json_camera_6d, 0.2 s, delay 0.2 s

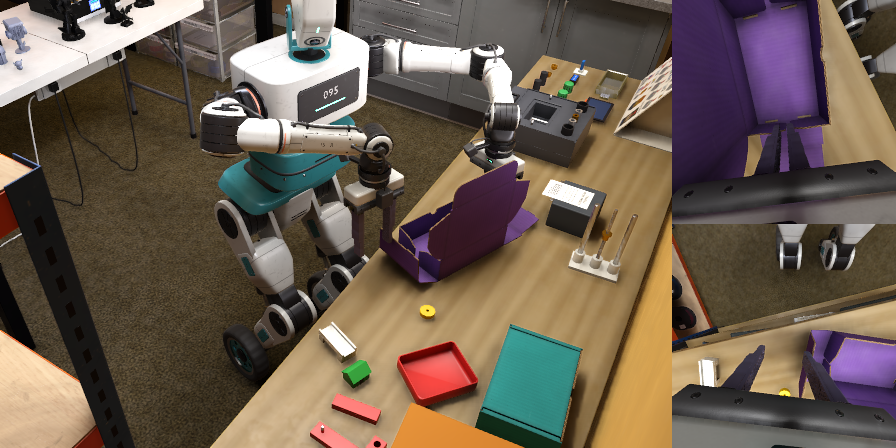R 84 43 1437, 2 80 60, 81 -37 46, 70. L 380 -34 1593, 1 81 59, -57 -48 67, 12. Base. Camera 1064, 2 -76 -65
{"right": {"position": [0.084, 0.043, 1.437], "rotation": [-0.590, -0.471, 0.656, 0.807, -0.366, 0.463], "gripper": 0.070}, "left": {"position": [0.380, -0.034, 1.593], "rotation": [-0.824, 0.339, -0.453, -0.566, -0.484, 0.667], "gripper": 0.012}, "base": [0.000, 0.000, 0.000]}

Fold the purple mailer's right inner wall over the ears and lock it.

{"right": {"position": [0.131, 0.009, 1.453], "rotation": [-0.585, -0.426, 0.690, 0.807, -0.386, 0.446], "gripper": 0.070}, "left": {"position": [0.381, -0.027, 1.599], "rotation": [-0.824, 0.339, -0.453, -0.566, -0.492, 0.661], "gripper": 0.013}, "base": [0.000, 0.000, 0.000]}
